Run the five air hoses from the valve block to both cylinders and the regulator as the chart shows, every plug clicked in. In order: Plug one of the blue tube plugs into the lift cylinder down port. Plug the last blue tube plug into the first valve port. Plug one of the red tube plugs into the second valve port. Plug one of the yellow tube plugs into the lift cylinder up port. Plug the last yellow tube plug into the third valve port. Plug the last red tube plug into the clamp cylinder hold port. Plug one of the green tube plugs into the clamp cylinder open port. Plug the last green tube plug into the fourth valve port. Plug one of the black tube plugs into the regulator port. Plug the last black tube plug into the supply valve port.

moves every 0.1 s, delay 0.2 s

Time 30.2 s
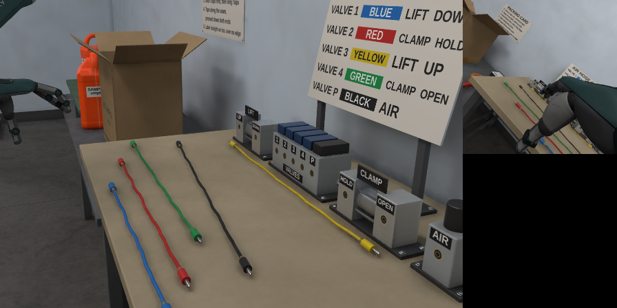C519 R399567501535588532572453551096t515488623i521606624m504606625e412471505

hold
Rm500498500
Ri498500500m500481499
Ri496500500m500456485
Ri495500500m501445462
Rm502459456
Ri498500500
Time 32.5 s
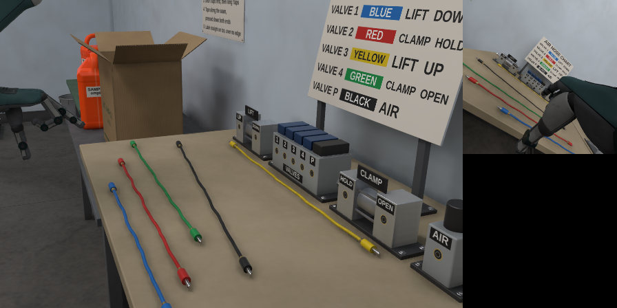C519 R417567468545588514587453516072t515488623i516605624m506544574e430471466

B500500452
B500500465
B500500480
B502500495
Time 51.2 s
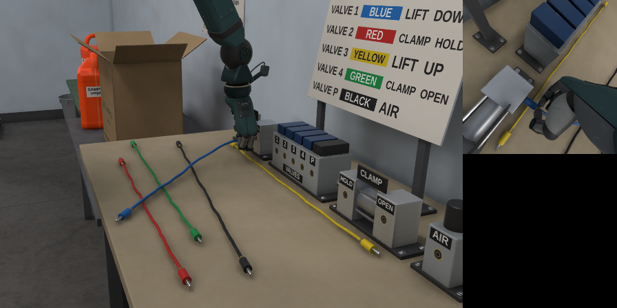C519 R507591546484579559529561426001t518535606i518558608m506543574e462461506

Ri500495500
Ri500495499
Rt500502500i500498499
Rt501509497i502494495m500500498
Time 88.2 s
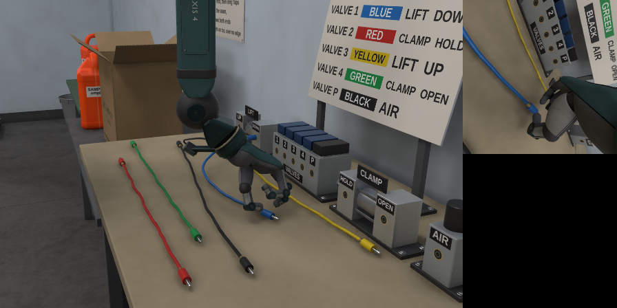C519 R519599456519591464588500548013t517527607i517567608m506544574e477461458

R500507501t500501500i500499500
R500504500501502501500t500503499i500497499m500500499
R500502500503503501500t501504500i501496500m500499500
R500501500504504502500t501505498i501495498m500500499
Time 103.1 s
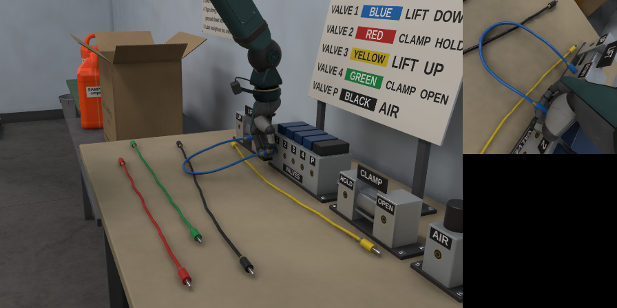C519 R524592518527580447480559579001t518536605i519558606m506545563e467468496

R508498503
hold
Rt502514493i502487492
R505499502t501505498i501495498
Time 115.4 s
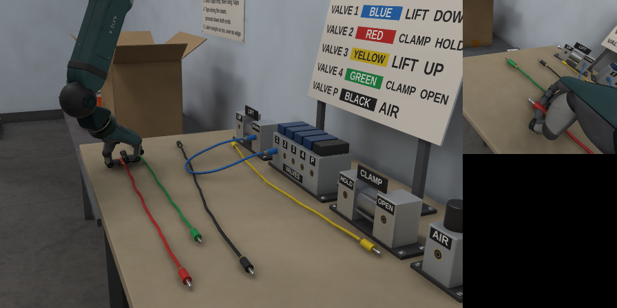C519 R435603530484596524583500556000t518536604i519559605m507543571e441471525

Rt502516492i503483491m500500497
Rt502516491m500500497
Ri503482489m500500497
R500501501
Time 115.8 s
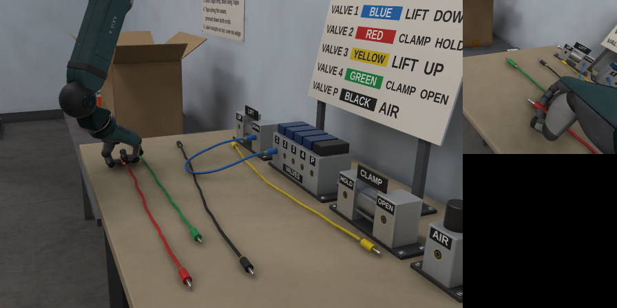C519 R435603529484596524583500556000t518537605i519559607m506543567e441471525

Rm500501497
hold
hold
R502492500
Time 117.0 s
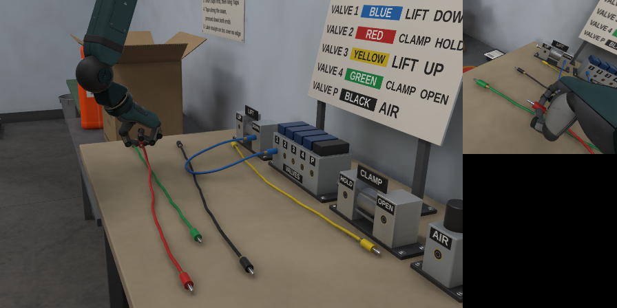C519 R451587528480593531595511528000t517537605i519559607m507544563e454450517

R544481490503527512500
R545488487503527512500
R545494484503527511500
R545499482503527511500
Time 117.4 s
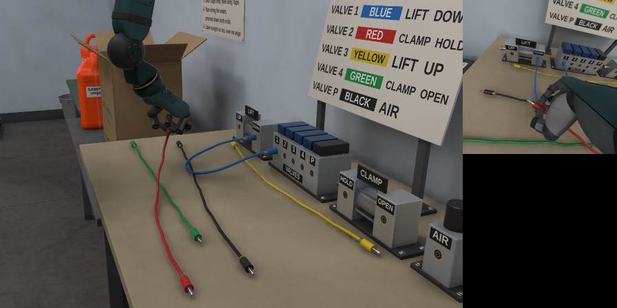C519 R468578526478587544596528492000t517537605i519559607m507544563e461438507

R545500481503528511500
R545501480503528511500
R546501480503527510500
R547502480503526509500
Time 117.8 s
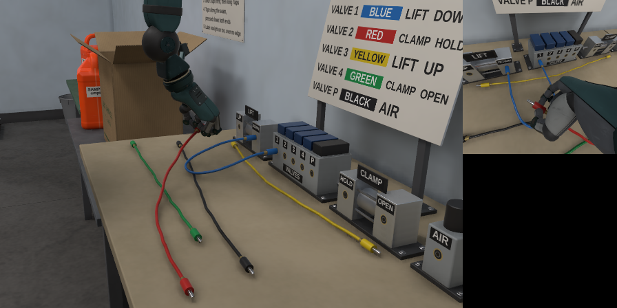C519 R486578520484582555580544459000t517537605i519559607m507544563e466436497

R548504480503526509500
R548509480502524508500
R546514481502522507500
R538521487502517506500
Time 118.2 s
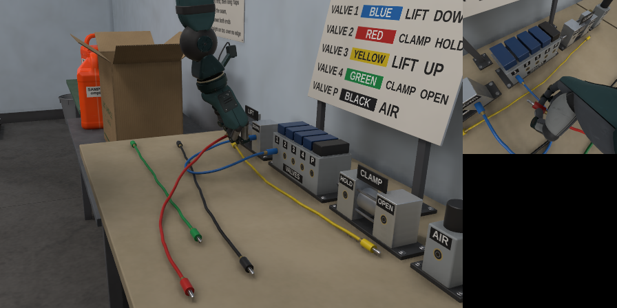C519 R506579513496578563553555435000t517537605i519559607m507544563e471439488

R529525494501512504500t504516490m500501500
R518523499501507502500
R511517500
R506509500
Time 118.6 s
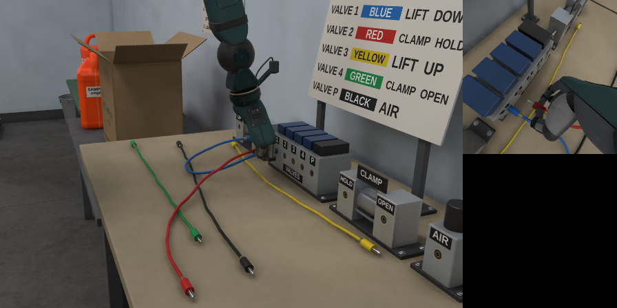C519 R520588510504576565533560427000t518537605i519559607m506545563e473451485

R502503499500500500500
hold
hold
R500500500
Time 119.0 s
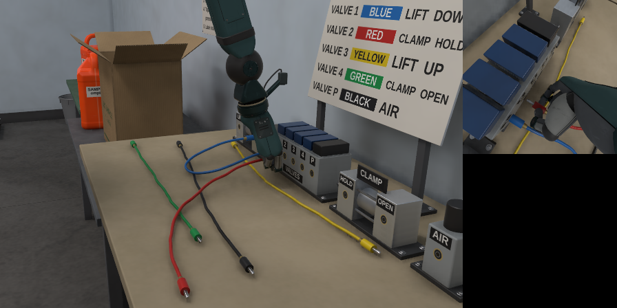C519 R522591510505576565531560427000t518537605i519559607m506545563e473454485

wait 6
R501500501500498499500
R502500503500496498500
R503500503
R504500502
R504500501
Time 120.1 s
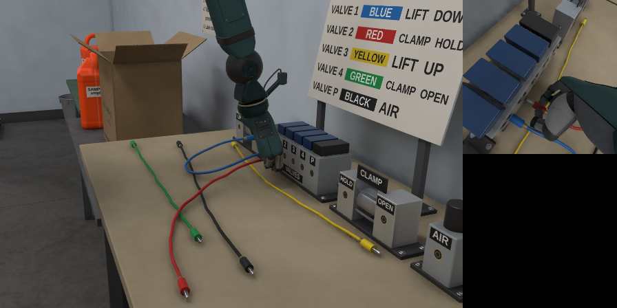C519 R523591511504576565535560428000t518537605i519559607m506545563e473455485

R504500501
R504500501
R504500501
hold
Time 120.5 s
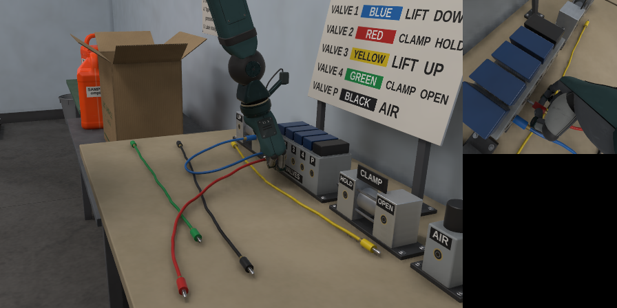C519 R525591511504576565535560428000t518537605i519559607m506545563e473456485

hold
hold
hold
hold
hold
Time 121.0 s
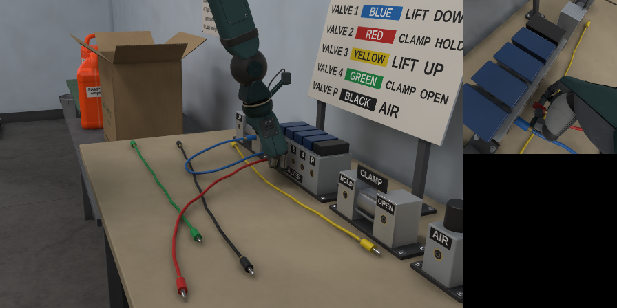C519 R525592511504576565535560428000t518537605i519559607m506545563e473456485

R501499501
R503499501
R505499502
R507499502
R509498503
R506499502
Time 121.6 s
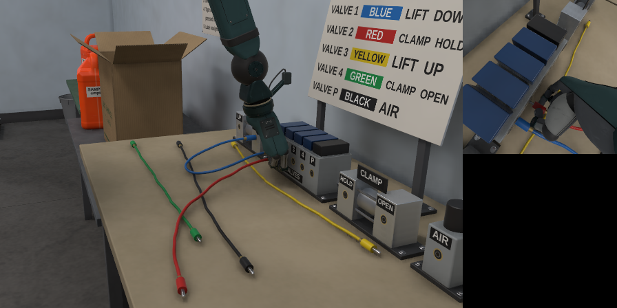C519 R526591512504576565535560428000t518537605i519559607m506545563e473457485

Rt503512493i502486491
R502500501t502504498i501495497
R500500500t501499500i500501500
R499500500t500497502i499503500
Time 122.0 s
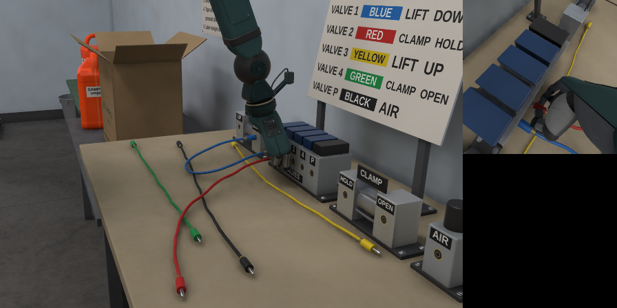C519 R527591512504576565535560428000t517537605i520559607m506545563e473457485

Rt500496501i499503500
R497501499500500501500t500497500
R494500497499501502500i500501500
R493500496499502503500t500499500i500501500m500499504
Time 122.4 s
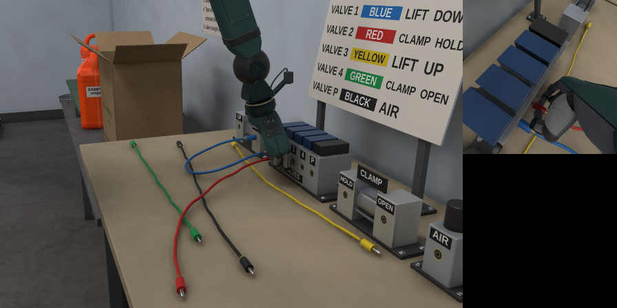C519 R527591512504576565535560428006t518533606i519562607m506545563e473457485

R493500496t500498500i499501500m500500506
R493500496500502502500t500498501m500500506
R494500496500502502500m500500506
R496500498m500499505
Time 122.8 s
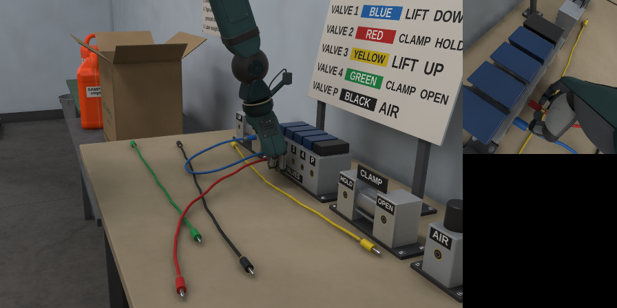C519 R524591511503577564532560427008t518531606i518563607m506545567e473455485

R498500499500500501500m500500502
Rm500500502
Rt500505500i500496501m500499502
hold
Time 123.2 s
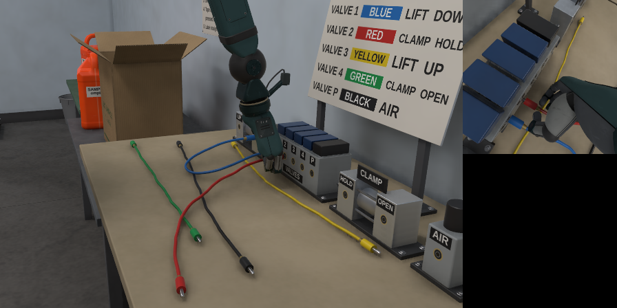C519 R523591510502577564529561426009t518530606i518564607m507544572e473455485

Ri501495500
Ri501494500
Rt500501500i501495500
Rt500501500i500495500
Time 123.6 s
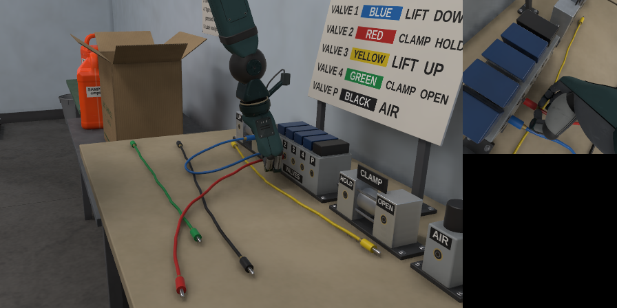C519 R523591510502577564529561426000t518535606i519558608m507543574e473455485

Rt500497500i500499500
Rt501506496i502492495m500500498
Rt502515491i503485490m500500497
Rt503520487i504481486m500500497
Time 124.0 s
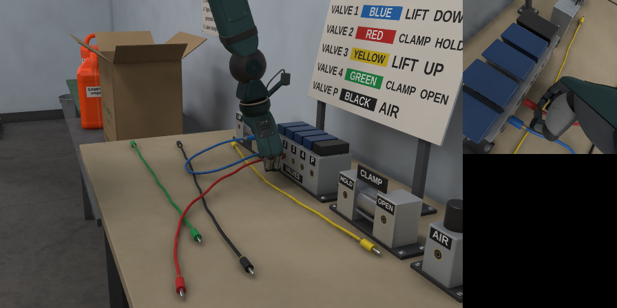C519 R523591510502577564529561426000t518535606i519554608m507543574e473455485

Rt502519488m500500497
Rt502518489i503483488m500500497
Rt502514492i503486491m500500497
Rt501510495i502489494m500500497
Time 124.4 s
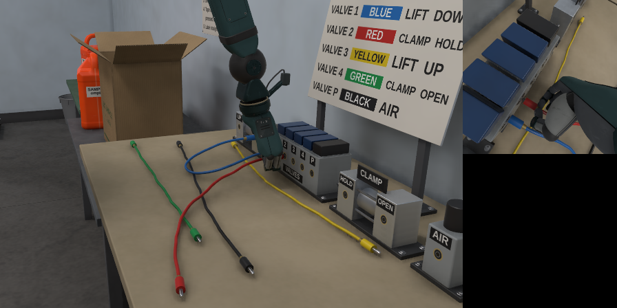C519 R522591510502577564530561426000t518537605i519553607m507543570e473455485

R501500500t501509496i502490495m500500497
R503500501m500500497
R505499502t501510495m500500497
R508498503t502512493i503488492m500500497
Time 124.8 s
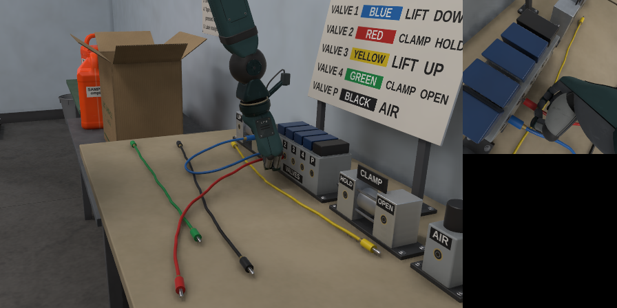C519 R523591510502577564529561426000t518536606i519553608m507543566e473455485

R511497505t502514492i503486491m500501498
R513497505t502516490i503485489
R515496506t503518489i504483488m500501499
R514497506t503520487i504481486
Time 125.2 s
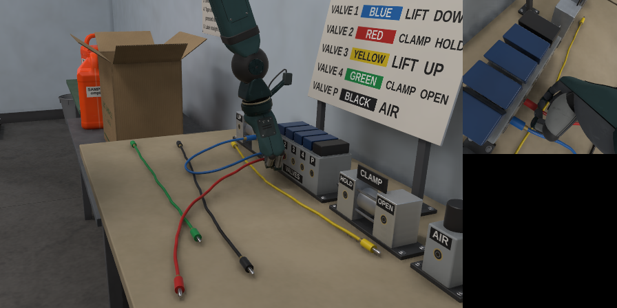C519 R524591510502577564529561426000t517537606i519553608m507544563e473456485

R516496507i504480485
R517496507i505480485
R515496506t504520486
R509497504
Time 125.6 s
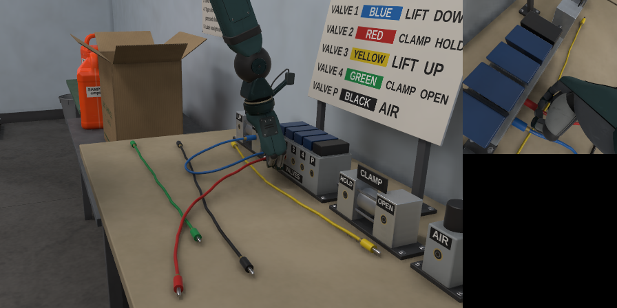C519 R524591510501577564528561426000t517537606i519553608m507545563e473457485

R503499501
R499500500
R496501498
R496501498
